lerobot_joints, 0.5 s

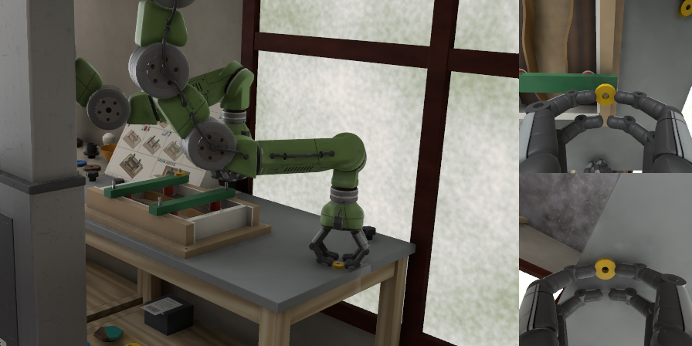R joints 28 -6 28 68 144 110 -4, 420 -380 777, 0 -1 -100, -51 86 -1, 22, tips 18 -19 130, 18 19 130, -18 11 127, -18 -11 127. L joints -33 -2 34 77 126 140 -20, 430 -31 894, 1 0 -100, 100 0 1, 21, tips 18 18 131, 18 -19 130, -18 -10 127, -18 10 127. Torso joints 785. Base. Camera -748 -1203 1333, 71 66 -24, 68 -73 4
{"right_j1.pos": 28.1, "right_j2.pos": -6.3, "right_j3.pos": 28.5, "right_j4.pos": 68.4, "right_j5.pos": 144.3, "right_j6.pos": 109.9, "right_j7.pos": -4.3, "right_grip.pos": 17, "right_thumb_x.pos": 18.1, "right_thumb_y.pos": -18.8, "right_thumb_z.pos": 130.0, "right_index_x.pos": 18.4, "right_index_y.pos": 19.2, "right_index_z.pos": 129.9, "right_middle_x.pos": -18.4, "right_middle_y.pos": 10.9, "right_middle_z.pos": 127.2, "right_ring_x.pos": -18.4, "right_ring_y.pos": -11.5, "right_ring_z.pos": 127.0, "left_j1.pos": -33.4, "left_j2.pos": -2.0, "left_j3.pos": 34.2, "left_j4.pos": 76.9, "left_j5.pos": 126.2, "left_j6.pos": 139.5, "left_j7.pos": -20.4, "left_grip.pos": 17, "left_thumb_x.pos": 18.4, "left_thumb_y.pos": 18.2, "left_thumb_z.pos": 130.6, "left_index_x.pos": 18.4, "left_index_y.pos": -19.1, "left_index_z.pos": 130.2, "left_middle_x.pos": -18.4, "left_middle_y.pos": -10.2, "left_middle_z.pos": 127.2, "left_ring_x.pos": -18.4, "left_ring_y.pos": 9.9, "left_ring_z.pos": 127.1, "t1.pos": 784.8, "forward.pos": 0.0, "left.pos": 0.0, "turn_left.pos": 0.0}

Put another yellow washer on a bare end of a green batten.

{"right_j1.pos": 28.3, "right_j2.pos": -6.3, "right_j3.pos": 28.3, "right_j4.pos": 68.3, "right_j5.pos": 144.6, "right_j6.pos": 109.5, "right_j7.pos": -4.2, "right_grip.pos": 6, "right_thumb_x.pos": 18.1, "right_thumb_y.pos": -12.8, "right_thumb_z.pos": 127.7, "right_index_x.pos": 18.4, "right_index_y.pos": 9.9, "right_index_z.pos": 126.6, "right_middle_x.pos": -18.4, "right_middle_y.pos": 10.8, "right_middle_z.pos": 127.3, "right_ring_x.pos": -18.4, "right_ring_y.pos": -11.3, "right_ring_z.pos": 127.1, "left_j1.pos": -33.3, "left_j2.pos": -2.4, "left_j3.pos": 34.3, "left_j4.pos": 77.3, "left_j5.pos": 126.4, "left_j6.pos": 139.3, "left_j7.pos": -20.3, "left_grip.pos": 5, "left_thumb_x.pos": 18.4, "left_thumb_y.pos": 12.9, "left_thumb_z.pos": 128.2, "left_index_x.pos": 18.4, "left_index_y.pos": -11.1, "left_index_z.pos": 127.1, "left_middle_x.pos": -18.4, "left_middle_y.pos": -10.1, "left_middle_z.pos": 127.3, "left_ring_x.pos": -18.4, "left_ring_y.pos": 9.8, "left_ring_z.pos": 127.2, "t1.pos": 784.7, "forward.pos": 0.0, "left.pos": 0.0, "turn_left.pos": 0.0}
